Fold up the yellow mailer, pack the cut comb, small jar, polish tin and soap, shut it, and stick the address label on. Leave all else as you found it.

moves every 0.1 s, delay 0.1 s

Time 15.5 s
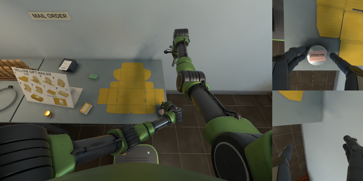C560 R574669427507584554492446584126t500425646i512574647m488574647e562611325 L552724330482598510502490599054t500536645i512465647m488465647e490641269 E500560

Lt500498500i500501500m500501500
Lt500496499i500502499m500504499
Lt500490497i500505498m500508498
Lt500487497i500509498m500511498
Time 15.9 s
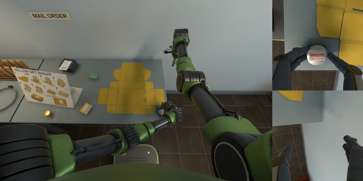C560 R574669427507584554492446584126t500425646i512574647m488574647e562611325 L552724330483598510502490599048t500532645i512469646m488467647e490641269 E500560

hold
Lt500488498i500509499m500513498
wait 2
L499492499
L499485500
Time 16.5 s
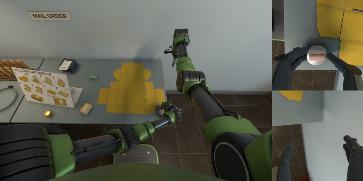C560 R574669427507584554492446584126t500425646i512574647m488574647e562611325 L552723330483598510502490599045t500531645i512470646m488468647e490641269 E500560

L497478501500497498500
L495475502500493496500
L490480505501488494500
L487487508502483492500
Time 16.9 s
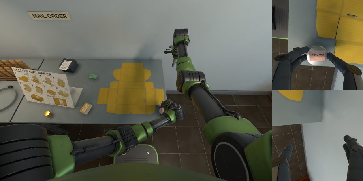C560 R574669427507584554492446584126t500425646i512574647m488574647e562611325 L551717331485598510496490599045t500531645i512470646m488468647e487642268 E500560

L484494510502480490500
L484497510502478488500
L484497511503477487500
L483498511503476487500
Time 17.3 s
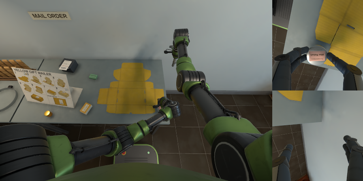C560 R574669427507584554492446584126t500425646i512574647m488574647e562611325 L547715335495599509471490595045t500531645i512470646m488468647e483645268 E500560

L483497512504476487500
L483497513504475487500
L482496514504474486500
L481495515504474485500
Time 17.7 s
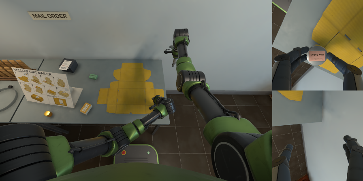C560 R574669427507584554492446584126t500425646i512574647m488574647e562611325 L541714340509598515440493580045t500531645i512470646m488468647e477647267 E500560

L480495515505473484500
L480494515505473484500
L485495510504481489500
L492497505502490494500
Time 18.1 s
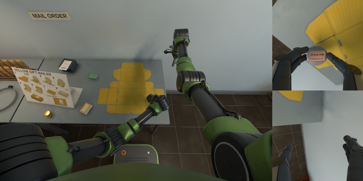C560 R574669427507584554492446584126t500425646i512574647m488574647e562611325 L535712345520595524419502559045t500531645i512470646m488468647e472649267 E500560

hold
hold
hold
L491497506502489493500
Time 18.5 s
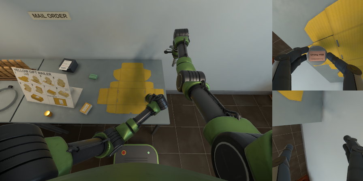C560 R574669427507584554492446584126t500425646i512574647m488574647e562611325 L534712346522594526417504555045t500531645i512470646m488468647e471649266 E500560

L482494513504478486500
L473491518506469480500
L470490520507466479500
L468490521507464478500
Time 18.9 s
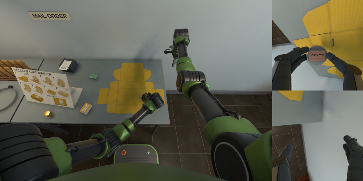C560 R574669427507584554492446584126t500425646i512574647m488574647e562611325 L527710352529587540406519528045t500531645i512470646m488468647e466651264 E500560

L468489521508464478500
L466489521508464478500
L465488520508464478500
L462489518507464477500
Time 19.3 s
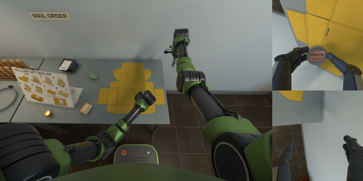C560 R574669427507584554492446584126t500425646i512574647m488574647e562611325 L518706359530576558409541494045t500531645i512470646m488468647e461652263 E500560

L461489517507464477500
L460489516508464477500
L459489515508464478500
L458491513507464478500
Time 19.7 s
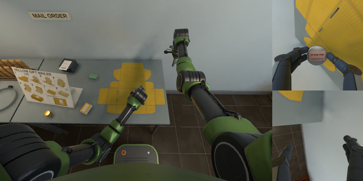C560 R574669427507584554492446584126t500425646i512574647m488574647e562611325 L502702367518561577438568461045t500531645i512470646m488468647e455654259 E500560

L457492512507464478500
L456494510507464477500
L455495509507463478500
L455496507506463478500
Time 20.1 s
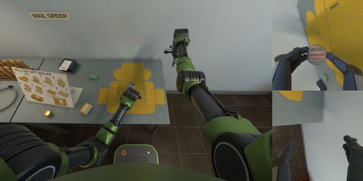C560 R574669427507584554492446584126t500425646i512574647m488574647e562611325 L487699371497552585480583448045t500531645i512470646m488468647e452654256 E500560

L455497505506463478500
L455499503506464478500
L455501501506464478500
L455502499505464478500
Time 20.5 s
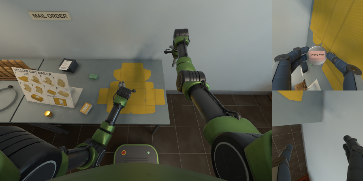C560 R574669427507584554492446584126t500425646i512574647m488574647e562611325 L472699373476551583519586453045t500531645i512470646m488468647e450655255 E500560

L456503498505463478500
L457505497505463478500
L459506496505463478500
L460507495505463478500
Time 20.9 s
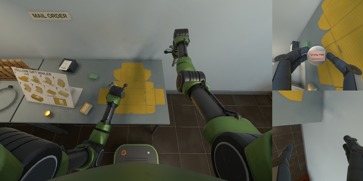C560 R574669427507584554492446584126t500425646i512574647m488574647e562611325 L457701373456555570558578476045t500531645i512470646m488468647e448655254 E500560

L461508495505463478500
L462509494505463478500
L463509494505463479500
L465509494505463479500
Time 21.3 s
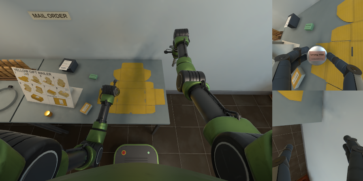C560 R574669427507584554492446584126t500425646i512574647m488574647e562611325 L443704371444566551580559512045t500531645i512470646m488468647e447655254 E500560

L466510494505464478500
L467510495505464478500
L468509496506464478500
L469508497506464479500
